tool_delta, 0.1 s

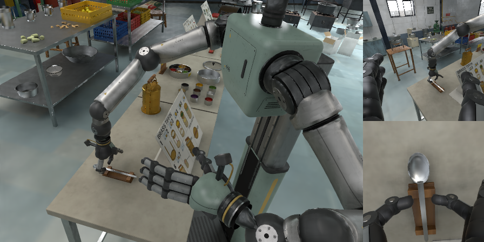R -262 856 776, 1 100 1, 25 -1 97, 27, tips 0 -25 129, 23 98 133, 0 20 131, -23 102 129. L 20 390 380, -67 7 74, 74 18 65, 126, tips 0 76 145, 23 -74 147, 0 -74 147, -23 -74 147. Base. Camera 888, 5 59 81, 100 -9 0

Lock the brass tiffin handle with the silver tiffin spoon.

R502499505500500499498t500502500i500504496m500500499r500501500 L500500500500500500500 B500500500
